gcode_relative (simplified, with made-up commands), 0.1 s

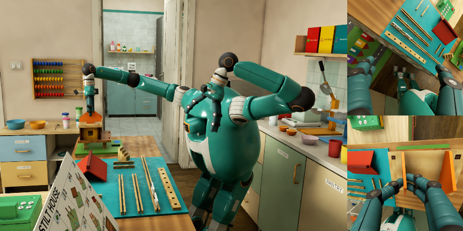R 559 -384 220, 5 19 -98, -35 -92 -20, 0, tips 0 -10 145, 12 7 146, -12 6 146. L 366 318 316, 30 -23 -92, 16 -94 29, 126, tips 0 75 145, 12 -73 147, -12 -73 147. Base. Camera 1092 1226 578, -54 -81 -21, -84 55 3

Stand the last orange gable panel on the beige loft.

T1 G91 G1 X0.2 Y0.7 Z-1.6 A-1.4 B0.4 C0.0 S0.0
